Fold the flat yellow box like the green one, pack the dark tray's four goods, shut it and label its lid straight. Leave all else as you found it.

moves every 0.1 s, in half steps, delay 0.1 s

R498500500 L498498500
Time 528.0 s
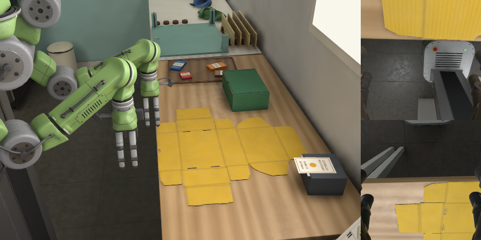C533 R454666475500600500493500600126t518426647i518574647m482574647r482426647e394628434 L466684554500600500507500400126t518574647i518426647m482426647r482574647e394639536

R520500499498500496500t500506500i500494500m500494500r500506500 L516498503
R552500495496502492500t500512500i500489500m500489500r500511500 L543500510t500499500i500501500m500501500r500499500
R580500493495502488500t500511500i500489500m500489500r500511500 L567496520502500498500t500494500i500506500m500506500r500494500
R596500495493502484500t500509499i500490499m500490499r500510499 L582490531504500494500t500488500i500512500m500512500r500488500
R602500494491502482500t500506500i500489500m500489500r500511500 L584484539507498488500t500489500i500512500m500512500r500488500
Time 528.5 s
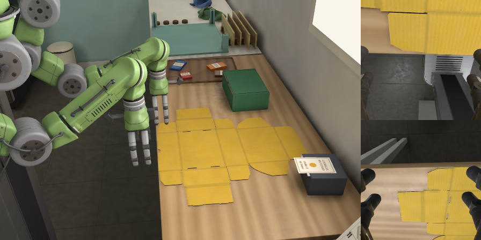C533 R467666474506600497494504600108t518438647i518562647m482562647r482438647e400629437 L476684557501600501507501400123t518570647i518430647m482430647r482570647e402638538

R602498494491502482500t500505500i500489500m500489500r500511500 L578476542511498483500t500491500i500511500m500511500r500489500
R600498492493502482500t500505500i500488500m500488500r500512500 L575472544513498481500t500494500i500511500m500511500r500489500
R600498492493502480500t500507500i500489500m500489500r500511500e533506514 L573470544513498479500t500495500i500511500m500511500r500489500e547506515
R600498492493502480500t500508500i500496500m500496500r500504500 L575470544513498479500t500495500i500511500m500511500r500489500
R602498494493504482500t500508500i500495500m500495500r500505500 L575470544515498479500t500493500i500511500m500511500r500489500
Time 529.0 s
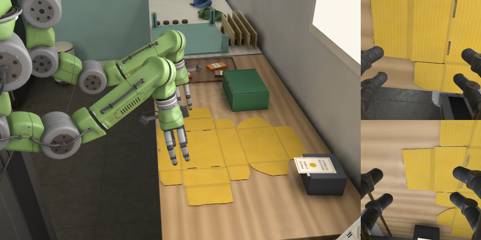C533 R495667472521597489497512599082t518448647i518545647m482545647r482455647e415630445 L499678569515598510510509401091t518556647i518449647m482449647r482551647e417638542

R604498492493504482500t500509500i500496500m500496500r500504500 L577472546515498481500t500492500i500504500m500504500r500496500
R602500492491502482500t500499500i500495500m500495500r500505500 L577474546513498481500t500491500i500505500m500505500r500495500
R602498492491502480500t500510499i500480497m500480497r500520497 L575472546513498479500t500491500i500504500m500504500r500496500
R602498492493502480500t500502500i500499500m500499500r500501500 L573472546513498479500t500500499i500506500m500506500r500494500
R594498493493502482500t500501500i500502500m500502500r500498500 L568472540513500481500t500491499i500521497m500521497r500479497
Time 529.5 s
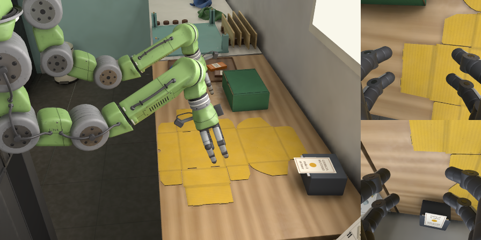C533 R523666470534592480502520598058t518459646i518533646m482533646r482467646e432629452 L520671582530593522514518403070t518544647i518458647m482458647r482542647e429636547

R584500495495502484500t500499500i500509501m500509501r500491501 L562474535513500483500t500499500i500500499m500500499r500500499
R556500497497500488500 L541482524509498487500t500492499i500504499m500504499r500496499
R524498497 L515492509t500501500i500490501m500490501r500510501
R500498498500500496500 L498496500
hold
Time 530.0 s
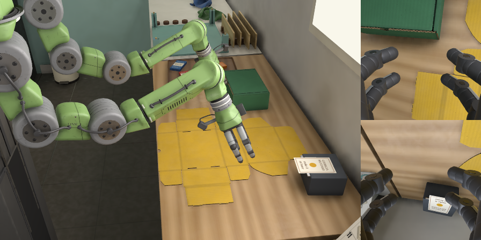C533 R540666469541588477505523597066t518459646i518540647m482540647r482460647e443627455 L532667589538588528517523404060t518539646i518463646m482463646r482537646e437633549

hold
hold
hold
R500500496 L500500496
R498500496
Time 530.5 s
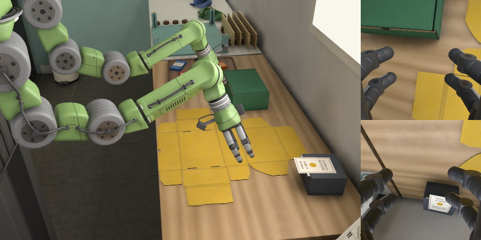C533 R539666469542588477505523597066t518459646i518541647m482541647r482459647e443628455 L532666589539588528517523404065t518541646i518459647m482459647r482541647e437633549

hold
hold
hold
R498500498 L498500498
R498510498e504512500 L498510498
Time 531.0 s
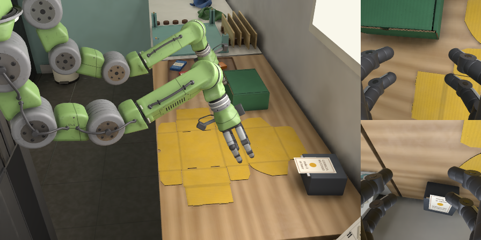C533 R539666469542588477505523597066t518459646i518541647m482541647r482459647e442628455 L532666589539588528517523404065t518541646i518459647m482459647r482541647e436633549

R498526498e502528500 L498526498e502530500
R498542498e504544500 L498540498e504546502
R498550498e504552502 L498548498e504552502
R498550498e502550500 L498550498e502550500
R498544498e502544500 L500542498e502544500
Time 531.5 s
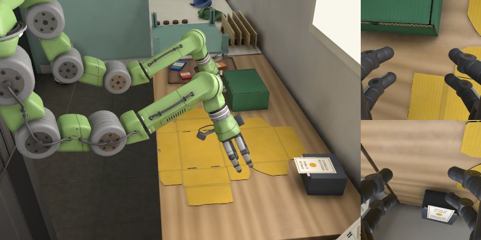C533 R539677469542588477505523597066t518459646i518541647m482541647r482459647e443637455 L532677589539588528517523404065t518541646i518459647m482459647r482541647e436642549

R498532498e504536502 L498532498e504534502
R498516498 Le502518502
hold
L498498498
hold
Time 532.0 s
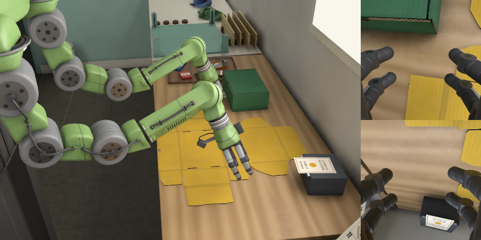C533 R539682469542588477505523597066t518459646i518541647m482541647r482459647e443644455 L532682589539588528517524404065t518541646i518459647m482459647r482541647e437649549

hold
R498528500 L500528498
R500556500 L500556496
R500566500500498500500 L500566496
R500558498 L500558496
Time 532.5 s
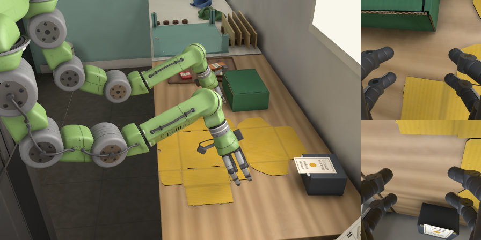C533 R539690469542588476505524597066t518459646i518541647m482541647r482459647e442646455 L532690589539588528517523404065t518541646i518459647m482459647r482541647e436651549

R498544498 L498542496500502498500
R498530498 L496528496
R496522498 L496522498
R496520498 L498520498
R498512498 L498512498
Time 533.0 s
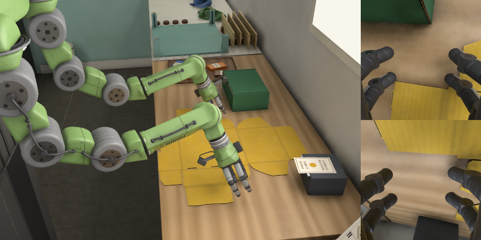C533 R539701469542588477505524597066t518459646i518541647m482541647r482459647e441650454 L532701588540588528516523404065t518541646i518459647m482459647r482541647e434654548

hold
L498504500
R498506498
Ri500502501 Lr500502501
R490504503 L494502494
R480500505498502500500i500503501 L489502491
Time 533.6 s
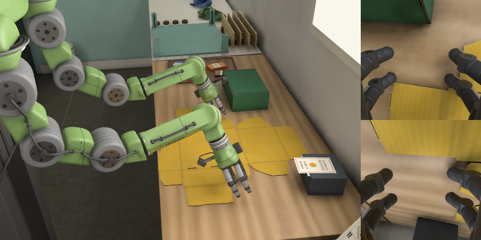C533 R539701469543588478505523597065t518459646i518539646m482541647r482459647e441650454 L532701588540587528516523404065t518541646i518459647m482459647r482540646e434654548

R462500500498504500500 L485500489
R446500493500506500500i500505501 L479500489502504502500r500504500
R435502490500506500500 L469500488502506500500
R433502488498508500500i500503500 L463500486500508500500r500504500
R433502488498508502500 L459500486500508502500
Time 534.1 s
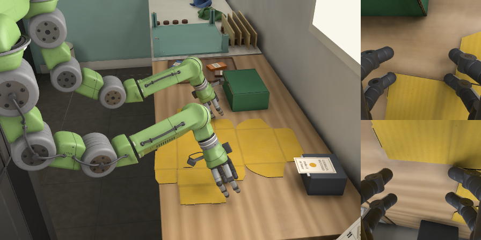C533 R530701469542587476508522597066t518459646i518541647m482541647r482459647e433654452 L529701586541587527514523404065t518541646i518459647m482459647r482540647e430656547

R433504488498508502500 L461502488500508502500r500504500
R435504488498508502500 L463502488500508500500
R435504488498508502500 L461502488500508500500
R433504490498508502500i500501500 L461502486500508500500
R431504490498508502500 L461502486502510502500r500502501
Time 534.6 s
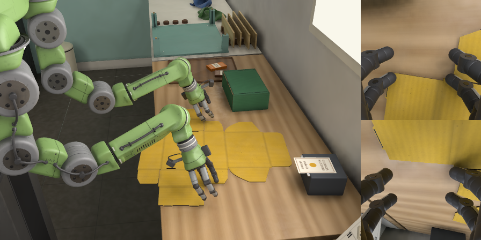C533 R513701466540587473515523596068t518459646i518542647m482541647r482459647e420658448 L519701583542587524507523403065t518541646i518459647m482459647r482542646e420660544

R433502488498508500500i500501500 L461502486500510502500
R435502490500506500500 L461502486500508502500
R435504490500508502500i500500501e457496478 L463502488500508500500e482506495
R441502491498508502500 L467502488500508500500e469512492
R461502492i500499500 L478502493
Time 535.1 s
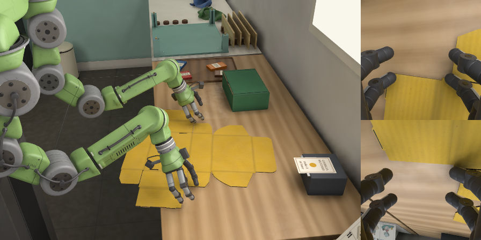C533 R496701464538588471522522595068t518459646i518542647m482541647r482459647e407659442 L510701579544588520499523403065t518541646i518459647m482459647r482541647e411662542

L490502497r500502500
hold
hold
R504488496i500499500 L508472496t500503500i500497500m500497500r500504500
R510472491 L513446485500498500500t500508500i500491500m500491500r500511499
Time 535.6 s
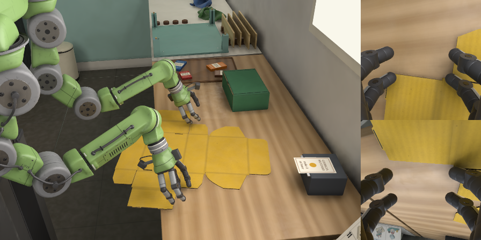C533 R491701463537588469524523594067t518459646i518542646m482541647r482459647e404659441 L507701578544588519497523403065t518541646i518459647m482459647r482542647e408663541

R524458493502500504500 L497448454496496500500t500513500i500486500m500486500r500514499
R536456496507500510500 L475472419492492502500t500516500i500483500m500483500r500515500
R546464501513500513500 L460484404492490502500t500516500i500482500m500482500r500516500
R554474507515500517500 L454488404492490502500t500515501i500482500m500482500r500516500
R559480509517500519500 L449490409492490502500t500514501i500486500m500486500r500514500
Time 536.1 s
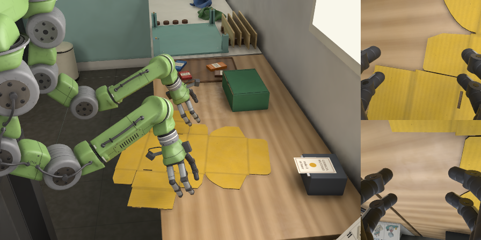C533 R499692463532591474522520595067t518459646i518541646m482541647r482459647e413655444 L504691564542589518502519402103t518559647i518440647m482440647r482560647e406661538

R561480509517500521500 L445492413492488502500t500509500r500508500
R561480509517498521500 L439496415492488502500t500505499i500497500m500497500
R559480511517498519500 L431498418492488502500
R557480509517500517500 L426498424492488500500
R555480509517500517500 L422500430494486500500
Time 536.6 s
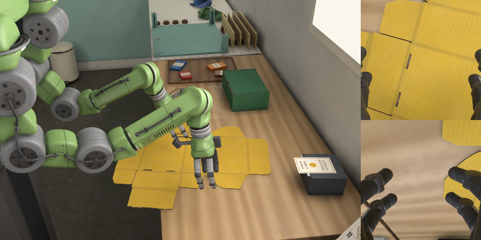C533 R515687466513598488519509598067t518459646i518541646m482541647r482459647e436645449 L489690541539590517513513402126t518574647i518426647m482426647r482574647e392660535

R548482507515500515500 L425502442494486500500e447494519
R538486506513500511500 L433504454494488498500e455496521
R520492503506500506500 L458504474
hold
hold
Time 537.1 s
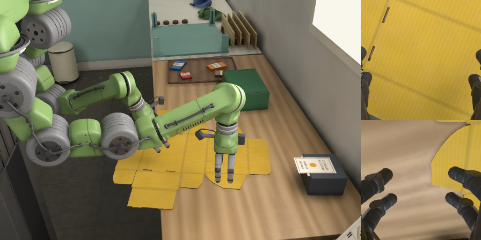C533 R526684468500600500518500598067t518459646i518541646m482541647r482459647e453636450 L472690527539591517523509403126t518575646i518426647m482426647r482574647e378658540

R498498498
hold
Lt500504498i500496498m500496498r500505498
Lt500513492i500486492m500486492r500514492
L498500498500498500500t500521485i500477486m500477486r500523486
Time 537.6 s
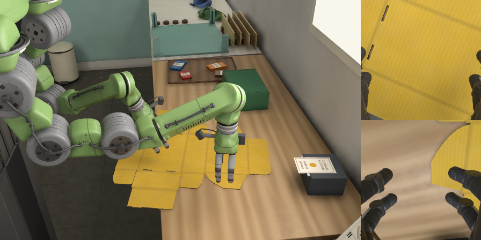C533 R526684468500600500518500598067t518459646i518541646m482541647r482459647e453636450 L472690527538591517523508403126t518577645i518424646m482424646r482576646e378658540

Lt500522483i500477484m500477484r500523484
L498498500t500514488i500484488m500484488r500516488
L498498500
hold
hold
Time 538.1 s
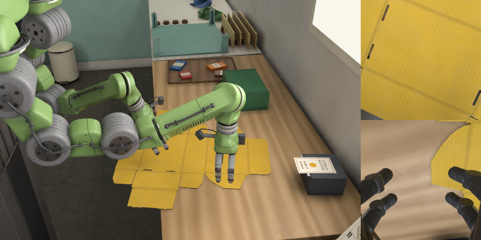C533 R526684468500600500518500598067t518459646i518541646m482541647r482459647e453636450 L472690527538591517524508403126t518601627i518398629m482398629r482601629e379658540

hold
B495506501
B488515502
R494496504500500500500 B479526504
B471535506
B465542507
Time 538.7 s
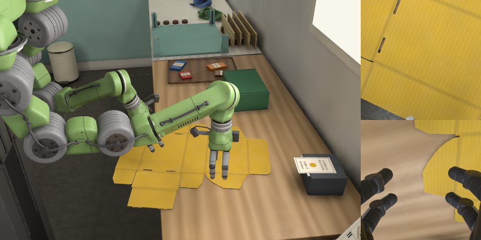C533 R521684475500600501518500598067t518459646i518541646m482541647r482459647e448636456 L465690534538591518525509404126t518601627i518398629m482398629r482601629e373658545

B462546508
B461548508
B461547508
B464543507
B469537506
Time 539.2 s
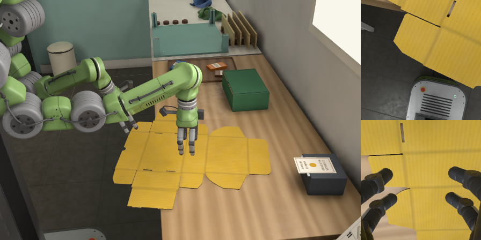C533 R497684504500600500515500599067t518459646i518541646m482541647r482459647e427636481 L440690561537591519527508404126t518601627i518398629m482398629r482601629e349658568

B476530505
B483521504
B491510502
hold
hold
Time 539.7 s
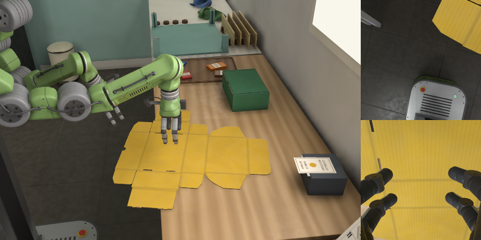C533 R486683517500600499513501599067t518459646i518541646m482541647r482459647e414636495 L428690574537591519529508405126t518601627i518398629m482398629r482601629e335658581

hold
hold
hold
hold
hold
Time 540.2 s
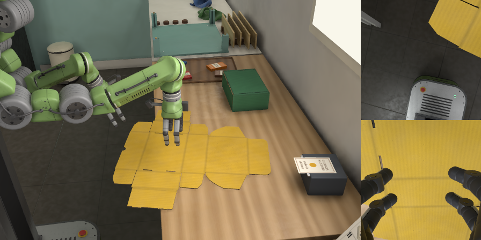C533 R487684516500600500513500599067t518459646i518541646m482541647r482459647e414636494 L429690572537591519529508405126t518601627i518398629m482398629r482601629e335658580

hold
hold
R500530498 L496532500500500492500
R500560502 L488566503499500484500
R498576504 L484588505497500478500
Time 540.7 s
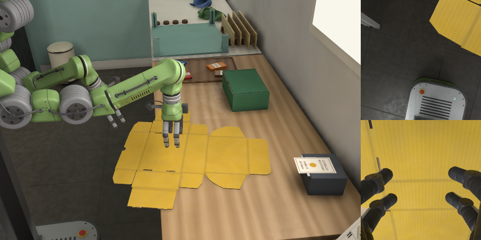C533 R487688516500600500513500599067t518459646i518541646m482541647r482459647e414637495 L428695573540590519529507405126t518601627i518398629m482398629r482601629e333659581

R498574504 L488596505497500476500
R498562500 L494596504499500480500
R500544498 L504586500499502486500
R500534498 L524544495499502490500
R498530498 L538498492
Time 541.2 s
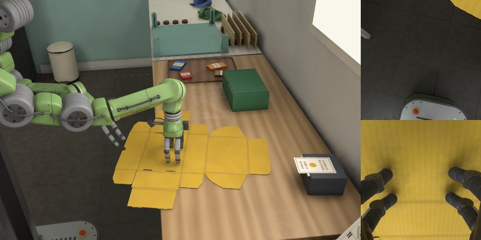C533 R487704517500600500513500599066t518459646i518541646m482541646r482459646e413644495 L428718574553583517530501404126t518601627i518398629m482398629r482601629e321662585

R496526498 L532462494
L522446497
R496526496 L528440496
R496526496i500501502m500502501 L540442494498498502500
L548444491495498510500t502502498
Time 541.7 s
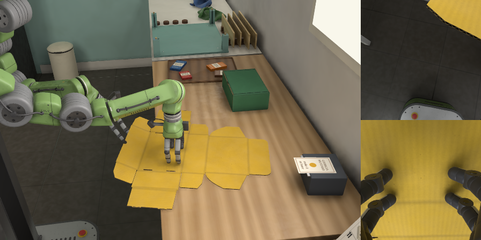C533 R487705517501600500514500599066t518459646i518541646m482540646r482458646e414644495 L435707573555582517528501404126t517599628i518398629m482398629r482601629e327663583

L555452489493496516500t502503498
Rt500501501m500503501r500502502 L561462488493496520500
L566472490493498524500t502503498
Rm500503500 L570484490491498527500
Ri500501501r500502501 L570498490490496529500
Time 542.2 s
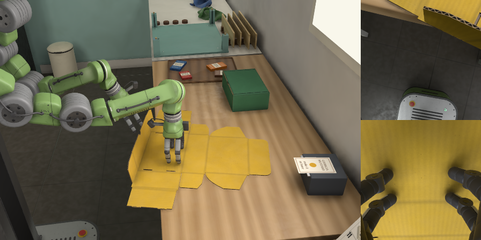C533 R487704517501600500514500599066t518459647i518541647m482541647r482459647e414644495 L449698570541591513528501404126t518601628i518398629m482398629r482601629e348662577

L562512490490496531500
L554520491490496535500t502502498
L540524494488498535500t502502498
L528524496488498535500
Rt500500499m500499500 L518530497492496535500
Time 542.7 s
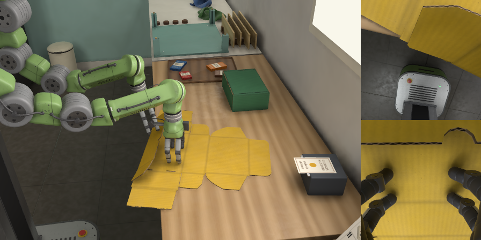C533 R488704517501600500514500599066t519459647i518541646m482543647r482459647e414644495 L461702568513599503527499404126t518601627i518398629m482398629r482601629e376655574

L514532495496494530500t503502498
R494528496500500504500 L506522494505494512500
Rm500499500 L496508494514494493500t505501499
Rr500504501e496506498 L490496497517494483500t505500499e455528491
Rm500499500 L486488499519494479500
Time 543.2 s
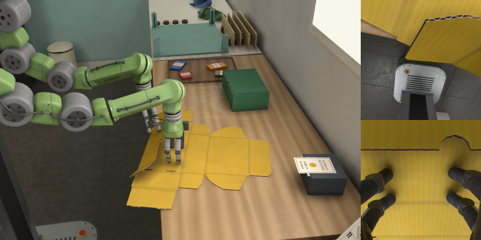C533 R488704517501600500513500599066t518459646i518541646m482542647r482458646e414644495 L461703568508600498527496404126t519602627i518398629m482398629r482601629e382652575

Rr500504501 L476482501517494475500
Rm500498500 L462482504514496473500
L444490509513498475500
L430500510511498477500
L432512510507498486500t500503497
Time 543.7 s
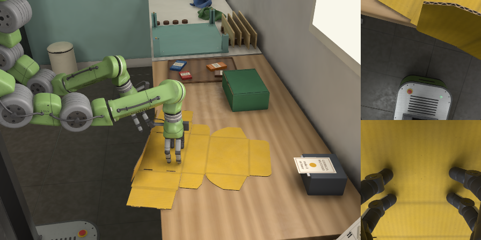C533 R488704517501600500514499599067t518459646i518542646m482542647r482459646e414644495 L451699570532594509529499404126t521600628i518398629m482398629r482601629e361659575

Ri500500502m500497500 L444520507t498502498
L468516504t497502499
hold
Rm500501500r500504501 Lt499501499
Ri500499501
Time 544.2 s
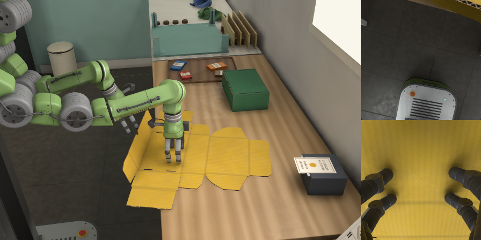C533 R488704517501600501514499599066t518459646i518542647m482540647r482458646e414644495 L441701571536593511529500404126t519601627i518398629m482398629r482601629e345661577

hold
L502502500
L504504500
L504504502
hold
Rr500505501 L504502500
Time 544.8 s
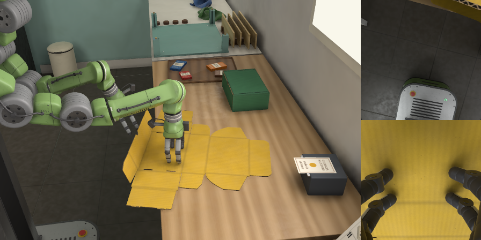C533 R488704517501600501514499599066t518459646i518542647m482541647r482458646e414644495 L441702571536593511529500404126t519600627i518398629m482398629r482601629e346661577

hold
Rr500505502
L509502510502504502500
Ri500498501 L520502529504512504500
L531504544508520506500
Rr500505501 L537504550510522505500
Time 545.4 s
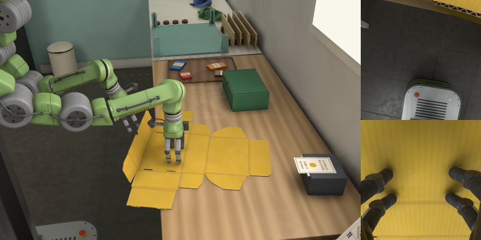C533 R488704517501600500514500599066t518459646i518542647m482541647r482459647e414644495 L444702576535593511524503403126t519600627i518398629m482398629r482601629e347662577

L537504552508522506500
L537504552508522506500
L535504552510524507500
L535504552510524507500
L539502548510520505500
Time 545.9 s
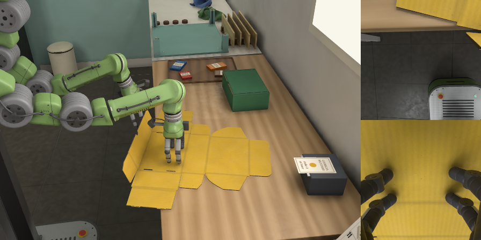C533 R488704517501600500514500599066t518459646i518542647m482541647r482459647e414644495 L453703590532594512501512401126t519600627i518398629m482398629r482601629e358662577

Ri500497501 L542498540508518504500
L547492523506514504500
L552484499504506500500
Rr500506500 L553482477502502496500
L550488463500500496500
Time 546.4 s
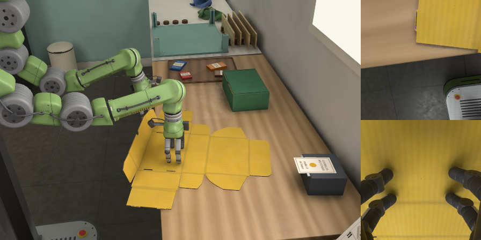C533 R488704517501600500514500599066t518459646i518541646m482541647r482458647e414644495 L465701596531594513489517402126t518600627i518398629m482398629r482601629e370660579

L543492453498500496500
L533492448t500502499
Re496506498 L523492443e519500485
L512492437500498500500
Rr500507501 L504496436500498504500
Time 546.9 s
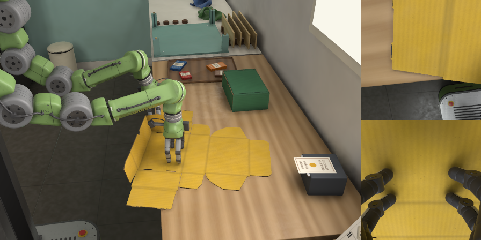C533 R488704517501600501514499599066t518459646i518541646m482541647r482458646e414644495 L474698583533594512489517402126t518601627i518398629m482398629r482600630e378658577

L498498436500500506500
L496498464t500499500r500509493
Rm500501500r500508501 L501492522r500508494
L506482570r500506495
L509468590
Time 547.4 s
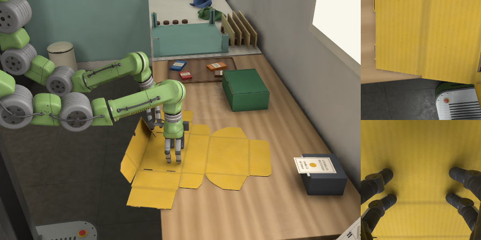C533 R488704517501600501514499599067t518459646i518542647m482541647r482459646e414643495 L474696578531594513489517402126t518600627i518398629m482398629r482604627e380656574

Ri500496501 L511450580t500501500r500500499
L509434556r500498501
L508438530r500499501
Rr500508501 L505468512
hold
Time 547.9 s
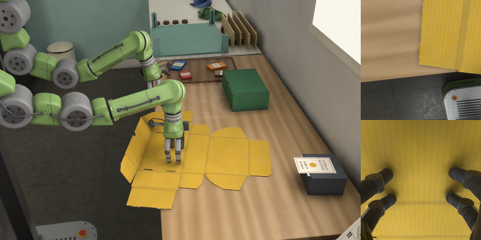C533 R488704517501600500514500599066t518459646i518542646m482541647r482458646e414643495 L475682593531594512489517402126t518601627i518398629m482398629r482602628e385651580

Ri500496501
hold
R492510496 L502500498496502500500t500495504i500506504m500506504r500494504
R492478496500496502500 L504498494484504501500t500489509i500512508m500512508r500488508
R486450499500484502500t500495500i500501501m500505500r500501501 L501496490474506501500t500489509i500513509m500513509r500488508
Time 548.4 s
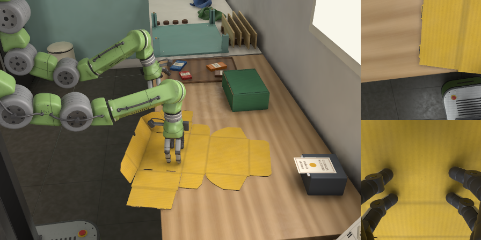C533 R487704517500600500513500599065t518459646i518540647m482541647r482462647e414643495 L476683593531595510488514402126t518599629i518401631m482401631r482599631e385651580

R478440499500464500500t500492500i500508500m500508500r500490500 L497492488468508500500t500489508i500512507m500512507r500489507
R468456500500450500500i500509499r500487499 L495490490466510500500t500487509i500509506m500509506r500491506
R468470500500444500500i500507499m500504500 L495492490464510500500t500488507i500510506m500510506r500490506e513492525
R470480500500444500500 L501494488464510500500t500489506i500512507m500512507r500487507e518496527
R472486498498444502500e490496499 L503498488464510500500t500494503i500507504m500507504r500491505e515492525
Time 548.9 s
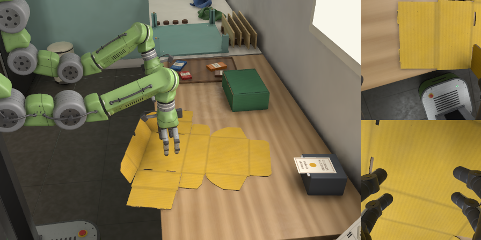C533 R481693517501600500474500597080t518452646i518548647m482549647r482453647e409641494 L476681590529593478480484403126t518579643i518418642m482418642r482583641e387648585

R474486497498444502500r500499500e484498497 L503498490464510500500t500498500i500509503m500509503r500490504e507496516
R474484499500444500500 L501496490464510500500t500506497i500500501m500500501r500501500
R470482500500444500500 L501494488464510500500t500501500i500503501m500503501r500497501
R468482498500444500500 L499496486466510500500t500498502
R470482498500444500500 L499496488466510500500t500494503
